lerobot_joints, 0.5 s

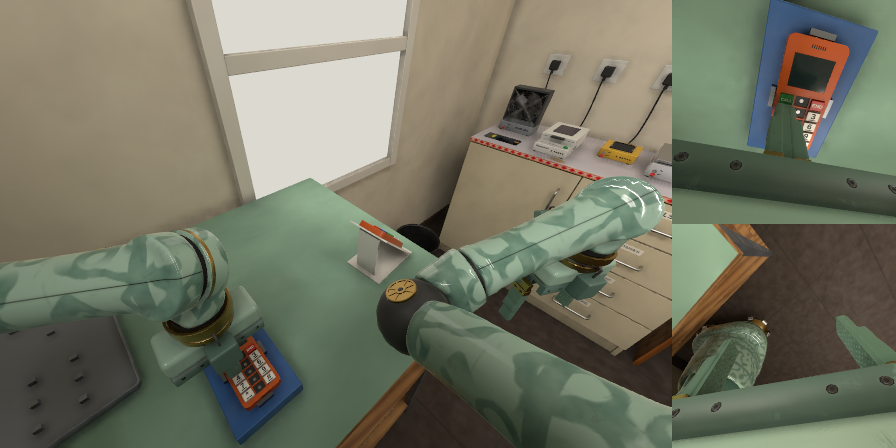R joints 73 -21 67 120 50 149 29, 402 -424 47, 0 0 -100, 2 -100 0, 110. L joints 96 32 -88 124 119 -111 -23, 405 92 54, 0 -1 -100, 49 -87 1, 0. Torso joints 218. Base. Camera 204 -18 461, 75 -17 -63, -21 -98 0
{"right_j1.pos": 73.3, "right_j2.pos": -21.0, "right_j3.pos": 66.6, "right_j4.pos": 120.2, "right_j5.pos": 49.5, "right_j6.pos": 148.6, "right_j7.pos": 29.1, "right_grip.pos": 100, "left_j1.pos": 95.9, "left_j2.pos": 31.9, "left_j3.pos": -88.3, "left_j4.pos": 123.7, "left_j5.pos": 119.2, "left_j6.pos": -111.4, "left_j7.pos": -22.6, "left_grip.pos": 0, "t1.pos": 217.7, "forward.pos": 0.0, "left.pos": 0.0, "turn_left.pos": 0.0}

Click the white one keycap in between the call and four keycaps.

{"right_j1.pos": 73.4, "right_j2.pos": -21.0, "right_j3.pos": 66.6, "right_j4.pos": 120.1, "right_j5.pos": 49.5, "right_j6.pos": 148.6, "right_j7.pos": 29.1, "right_grip.pos": 100, "left_j1.pos": 95.4, "left_j2.pos": 31.9, "left_j3.pos": -88.5, "left_j4.pos": 123.7, "left_j5.pos": 118.4, "left_j6.pos": -111.2, "left_j7.pos": -22.8, "left_grip.pos": 0, "t1.pos": 217.4, "forward.pos": -0.1, "left.pos": 0.1, "turn_left.pos": 0.0}
